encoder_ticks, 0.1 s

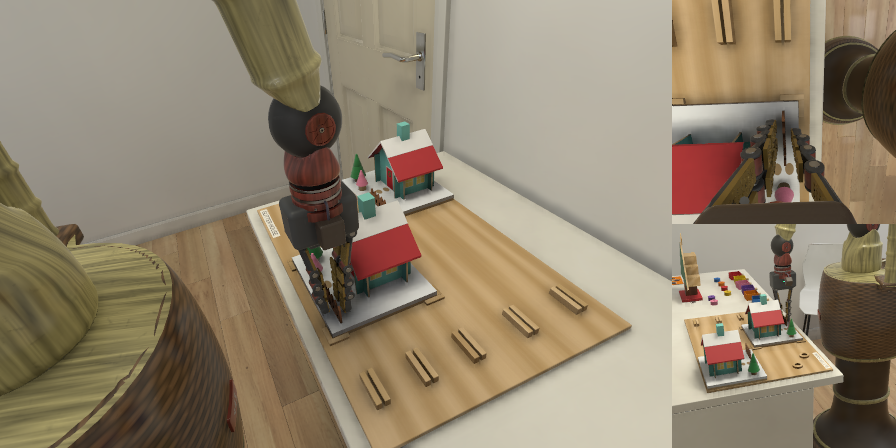R joints -19 2 47 117 0 14 96, 358 115 50, -1 0 -100, -97 -23 1, 18. Torso joints 251. Camera 338 -312 475, 8 82 -57, 98 -17 -11
1829,2074,2583,3376,2049,2208,3138,18,251

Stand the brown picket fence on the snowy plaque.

1829,2048,2565,3393,2049,2236,3138,18,251
